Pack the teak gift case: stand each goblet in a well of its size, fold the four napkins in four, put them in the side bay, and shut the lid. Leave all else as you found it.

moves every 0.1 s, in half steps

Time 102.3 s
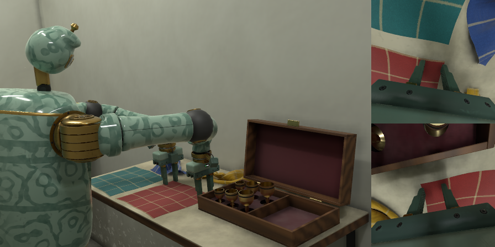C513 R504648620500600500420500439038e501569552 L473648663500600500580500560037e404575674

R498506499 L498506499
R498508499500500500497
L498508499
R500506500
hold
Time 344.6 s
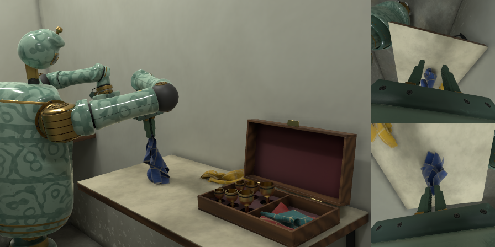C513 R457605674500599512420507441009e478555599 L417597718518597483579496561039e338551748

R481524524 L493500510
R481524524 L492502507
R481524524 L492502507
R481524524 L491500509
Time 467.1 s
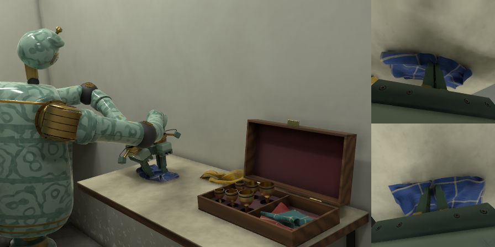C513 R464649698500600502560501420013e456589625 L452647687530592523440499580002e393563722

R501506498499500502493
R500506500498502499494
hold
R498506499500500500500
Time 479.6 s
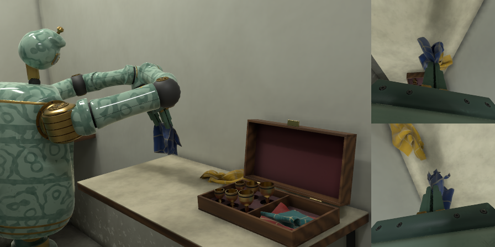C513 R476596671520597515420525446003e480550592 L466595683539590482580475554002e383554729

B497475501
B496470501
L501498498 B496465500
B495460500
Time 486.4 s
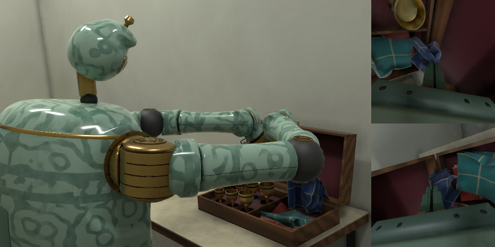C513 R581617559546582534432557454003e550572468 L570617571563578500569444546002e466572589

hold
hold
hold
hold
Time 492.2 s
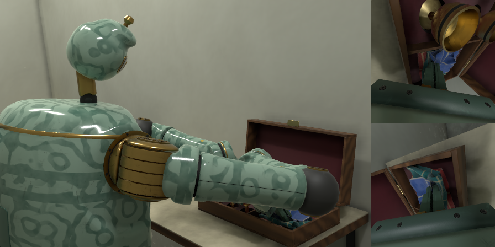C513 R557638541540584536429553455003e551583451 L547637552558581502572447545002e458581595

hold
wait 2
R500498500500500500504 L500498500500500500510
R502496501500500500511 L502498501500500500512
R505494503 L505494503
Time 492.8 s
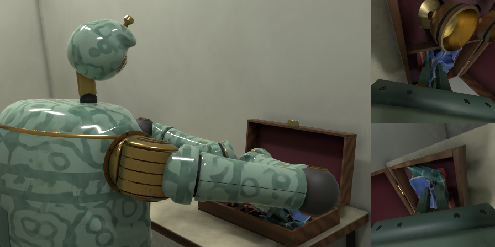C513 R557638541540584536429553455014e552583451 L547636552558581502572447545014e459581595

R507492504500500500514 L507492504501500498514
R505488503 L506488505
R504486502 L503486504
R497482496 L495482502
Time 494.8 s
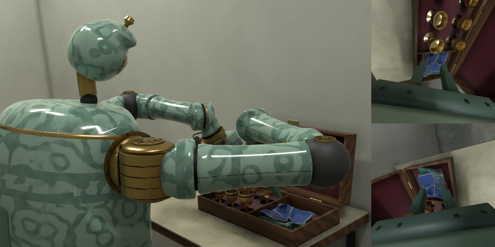C513 R553613530531591526425540448034e554567445 L528613563543590507576460551034e450560605

R497480501486498513500 L466482545501490525500
R497480501486498513500 L467480544501490525500
R499480502485498512504 L467480544502490523503
R498482504487500512500 L471482539502490521500
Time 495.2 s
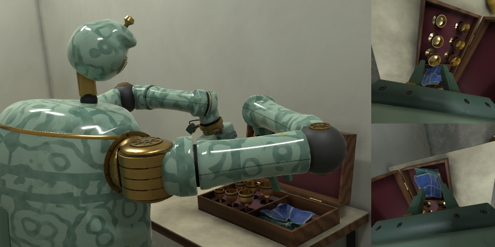C513 R553609530521596517422527443038e554562449 L521609572526596510578473556037e447553606

R496484503488500510500 L474484534502492519500
R497488501492498507500 L482488522503494513500
R498492499 L488492514501496507500
R498496499499500502500
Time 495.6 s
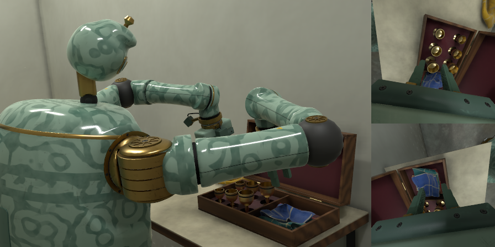C513 R552607530517598513422521442038e554559452 L518607577518598512578479559037e446550606

hold
R500498500
hold
hold
B501505500
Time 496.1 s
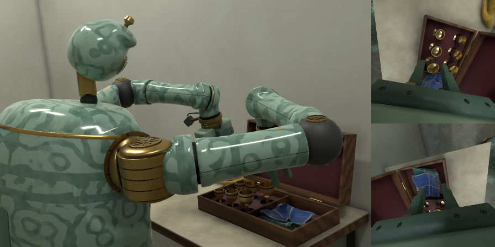C513 R552607531517598513421521442038e554559452 L518607577517598512578479559037e446550606

R498500499 B504514500
L496500503500500500500 B506524500
B508533500
B511541500
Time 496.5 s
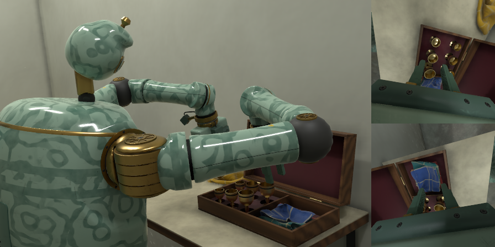C513 R549607539516598513421521442038e550559461 L514607585517598512578479559037e442550615

B513549500
B515555501
B516561501
B517564501
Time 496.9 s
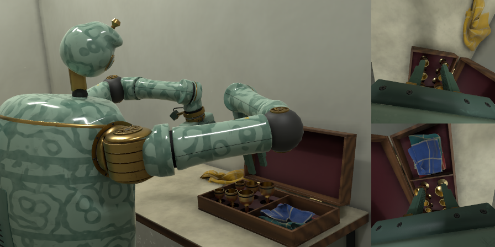C513 R540607562516598513421521442038e542559483 L505607608517598512578479559037e433550637

L500498500 B517566500
B517568500
B517567501
B517564501
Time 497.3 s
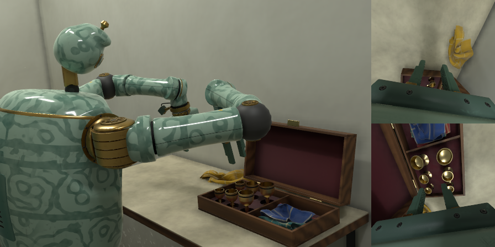C513 R529607589517598513421521442038e530559511 L494607635517598512578479559037e422550664

B516560501
B515556500
B513550500
B511542501
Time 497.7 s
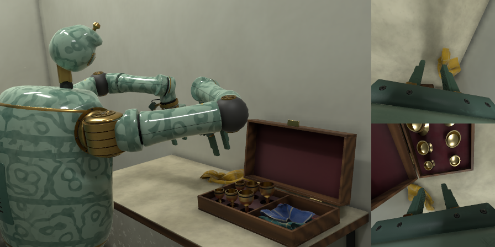C513 R519607613517598513422521442038e521559534 L485607659517598512578479559037e413550688

B509533501
B506524500
B503514500
hold
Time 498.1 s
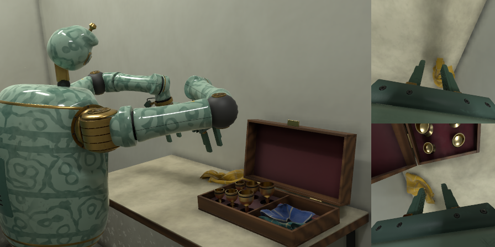C513 R515607623517598513422521441038e517559545 L480607669517598512578479559037e408550698

hold
hold
hold
hold
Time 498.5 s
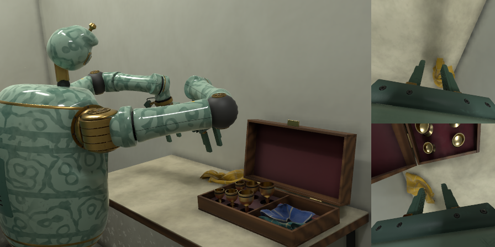C513 R515607623516598513422521442038e517559545 L480607669517598512578479559037e408550698

R498500504500504500500 L497498501498500499500
R501502507502508501500 L495500502495500497500
R502504514506514501500 L493500505491500495500
R502506521508522502500 L489500508488502494500
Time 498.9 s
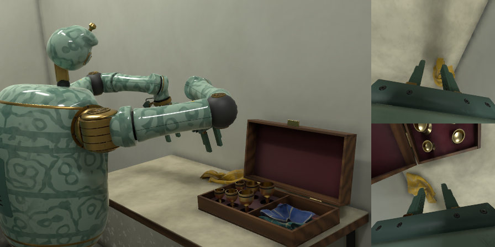C513 R515607625517598514418521447038e517559546 L480607670519598509577480560037e406551700

R503508529509528500500 L487500509484502492500
R503510533509532500500 L485500512480502490497
R503510533511532501500 L485500512480502492500
R503510533512534504500 L485500512480502492500
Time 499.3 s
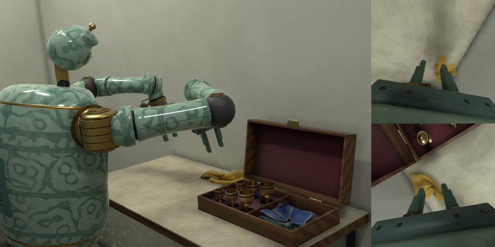C513 R516610631519597516408523468038e516559551 L477607672525597495577483561034e397556705

R504510531510534503500 L484500510480502490500
R503510533511532501500 L484500510480502490500
R503510533511532501500 L485498512480500490500
R504510531511532501500 L485500512480500490497
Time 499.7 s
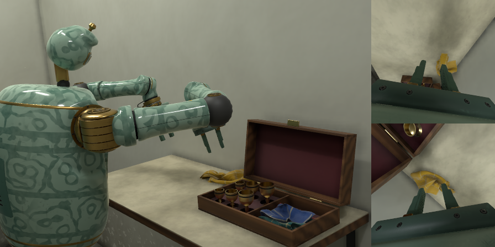C513 R517612639521596517403523493038e515560557 L474607675532593481576486563034e388561708

R505512530511532501500 L484502510480502492500
R505514530511534501500 L484500510480502492500
R507516530512534504500 L485502508480502490500
R508516533512532504500 L486502506480502490500
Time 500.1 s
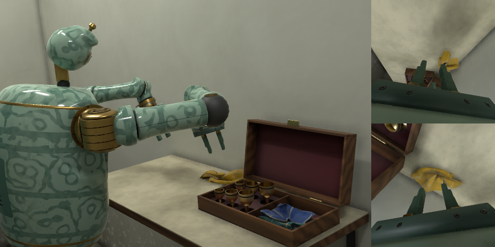C513 R519615645524595518404521519038e513561563 L470608677538587468576490564031e379566710

R510520534513532502500 L487502504480504490500
R511522535514532503500 L489502503479504489497
R510524532513530505500 L489504503480502487500
R511526531513530505500 L489504503481502488500
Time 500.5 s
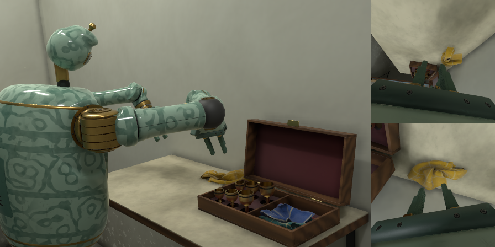C513 R521621653526594520411515543038e510565569 L468608678544577454577494563028e372571711

R513526531514532503500 L487504503480504490500
R513528531514532503500 L487504503479504489500
R513528531514532503500 L487504503480504487500
R512526533514532503500 L487504503480502487497
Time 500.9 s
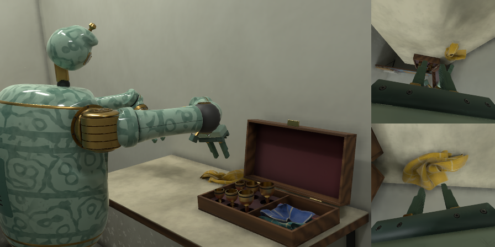C513 R524627660529593523424508564038e507569575 L466609679548566443578496562028e367576710

R513526531513532505500 L488504501479502489500
R511526531512530504500 L488504501479504489500
R510524528513528502500 L489504503482504491500
R511518523511524501500 L490504502484502492500
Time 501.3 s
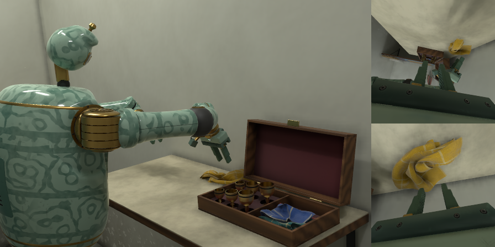C513 R527633666531592524440500580038e502573582 L463610679552553433580499561025e363581709

R507512517508516502500 L493502501489502495500
R503508511506510501500 L496500500494502495500
hold
hold
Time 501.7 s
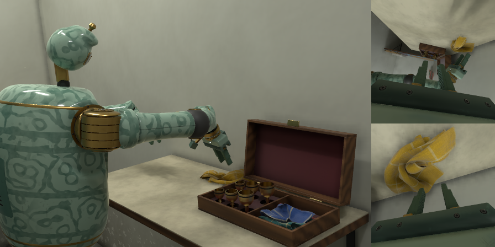C513 R528635669533591524448496585038e500575585 L462611679553547429580500560025e361583709

R498498499500500500500
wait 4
L499500497
hold
hold
hold
R500500500
R500504500
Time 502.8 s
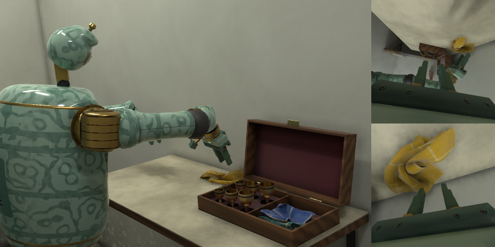C513 R528635669533591524448496585038e500575585 L462611679553547429580500560025e361583709

R502508501
R502512501
R501516503
R504520502
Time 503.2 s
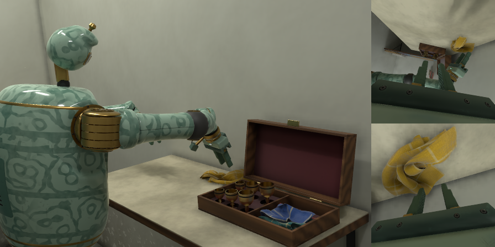C513 R528638670533591524448496585038e499576586 L462611679553547429580500560025e361583709

R504520502
R503520504
R503520504
R503520504
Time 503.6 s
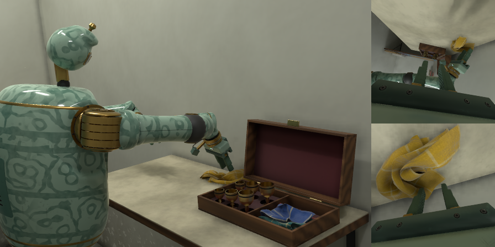C513 R529642670533591524448496585038e497579587 L462611679553547429580500560025e361583709

R504516502
R502514501
R500510500
R500506500
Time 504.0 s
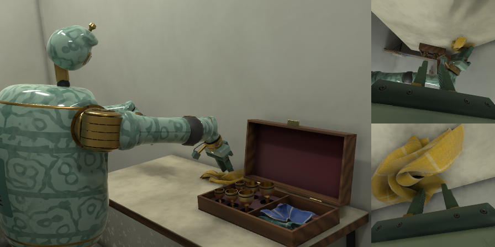C513 R530646671533591524448496585038e495581588 L462611679553547429580500560025e361583709

hold
hold
hold
R500500500
R502506501
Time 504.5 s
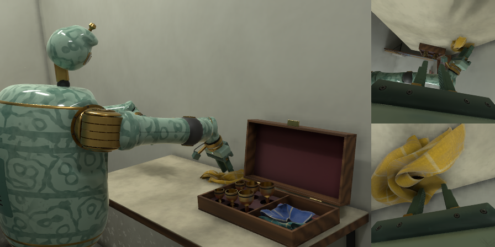C513 R530646671533591524448496585038e495581589 L462611679553547429580500560025e361583709

R504508502
R504506502
R501504503
R500504500
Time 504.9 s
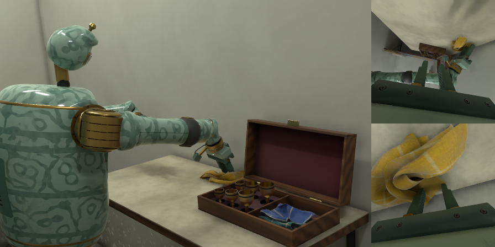C513 R530648672533591524448496585038e493582590 L462611679553547429580500560025e361583709

R500504500
hold
R500506500
R500506500500500500497
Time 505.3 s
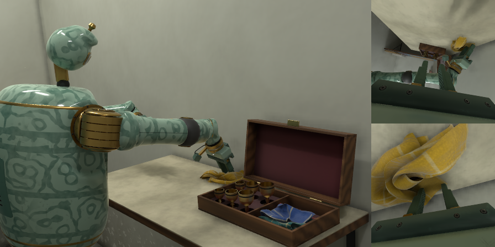C513 R530648672533591524448496585038e492582590 L462611679553547429580500560025e361583709

R501506498500500500509
hold
hold
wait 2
R501506498497500501500
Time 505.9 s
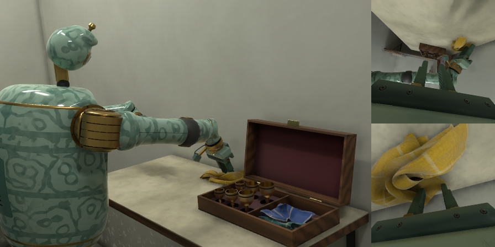C513 R530648672533591524448496585037e492582591 L462611679553547429580500560025e361583709

R501504498496500498500
R501504498495500497500
hold
R501506498
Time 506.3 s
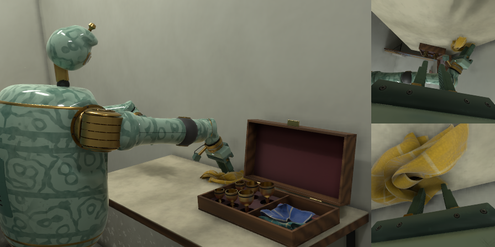C513 R531648672534591522448499585037e491582592 L462611679553547429580500560025e361583709

hold
hold
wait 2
R501506498500500500500
R501506498502500501497
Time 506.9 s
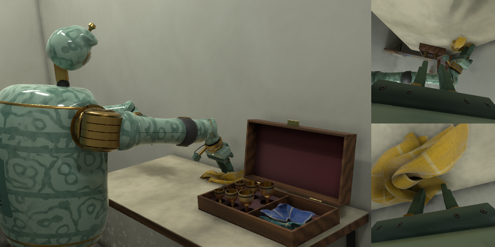C513 R530648672534591522448498585037e491582592 L462611679553547429580500560025e361583709

hold
R501504498
hold
R501506498
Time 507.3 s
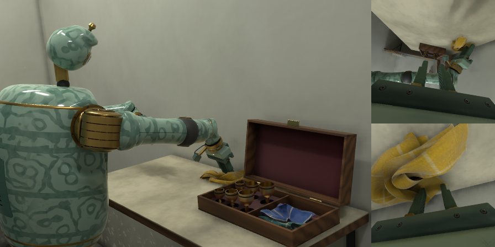C513 R531648672534591523448498585034e491582592 L462611679553547429580500560025e361583709

R501506498
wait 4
R501506498498500499495
hold
hold
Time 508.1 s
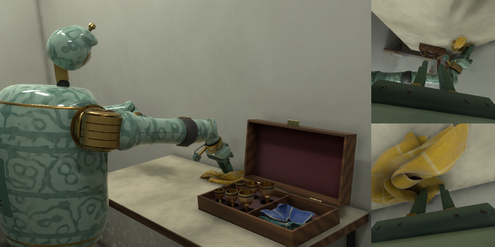C513 R530648672534591523448498585029e491582592 L462611679553547429580500560025e361583709

hold
R501506498500502500496
hold
hold
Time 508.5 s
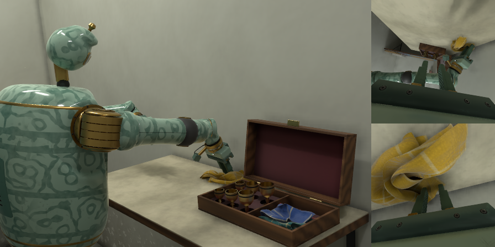C513 R530648672534591523448498586025e491582592 L462611679553547429580500560025e361583709

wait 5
R502506496500500500495
hold
hold
hold
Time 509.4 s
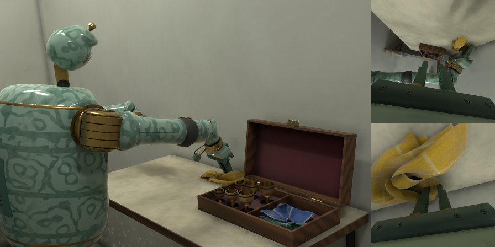C513 R531648672534591523448498585020e491582592 L462611679553547429580500560025e361583709

R501506498497500501495
hold
R501506498500500500500
hold
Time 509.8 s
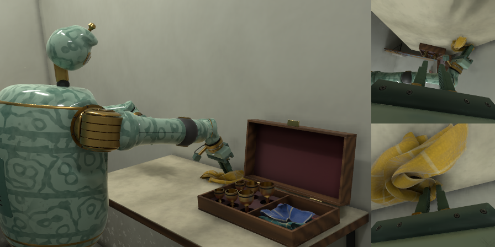C513 R531648672534591523448498585015e491582592 L462611679553547429580500560025e361583709

R502506496500500500496
hold
hold
hold
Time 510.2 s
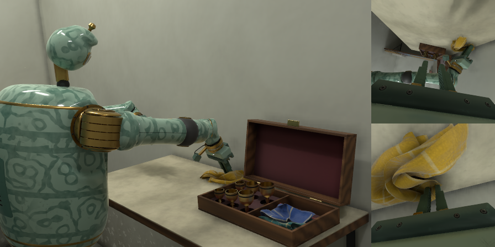C513 R531648672534591523448498585012e491582592 L462611679553547429580500560025e361583709

R501506498498500499494
R501506498498500499494
R499506497500500500495
hold
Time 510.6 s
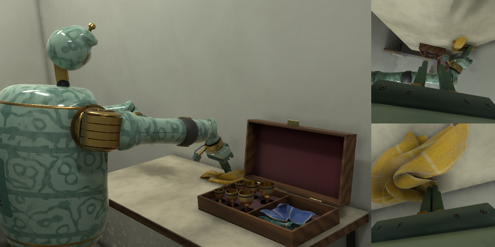C513 R531648672534591523448498585002e491582592 L462611679553547429580500560025e361583709

hold
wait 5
R499504497
R500500496
R498490495
